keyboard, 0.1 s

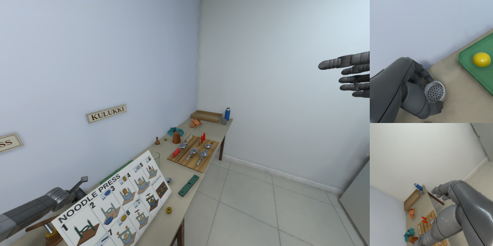R 305 2 264, -43 21 88, 90 15 41, 96, tips 15 -12 123, 21 106 124, 4 106 125, -13 107 122, -28 104 102. L -562 675 470, 22 94 26, 77 0 -64, 26, tips 15 -17 124, 15 -73 125, 6 -44 70, -10 -40 62, -21 -40 56. Base. Camera 697, 0 40 92, 100 0 0

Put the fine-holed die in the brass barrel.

L> r5 s1 x15 middle 0 0 -2 ring 0 0 -2 little 0 0 -2
